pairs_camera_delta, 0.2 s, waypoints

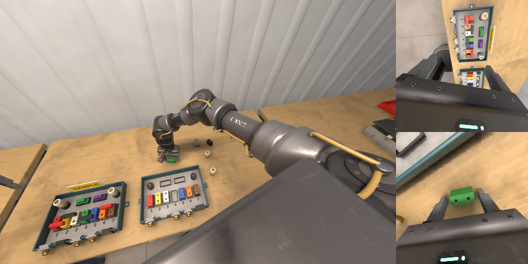R -158 162 827, 0 66 75, -100 -3 3, 68. L -506 193 339, 0 66 75, 7 -75 66, 110. Base. Head -28 49. Camera 755, 0 -66 -75

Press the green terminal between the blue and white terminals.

R: position x=+0 y=+1 z=-1 rotation rx=+0.0 ry=-0.3 rz=-0.4 grip=-40 | L: position x=+0 y=-1 z=+0 rotation rx=-0.1 ry=+0.1 rz=+0.5 | base forward=+0 left=+0 turn_left=+0.0 | head pan=+0.2 tilt=+0.0
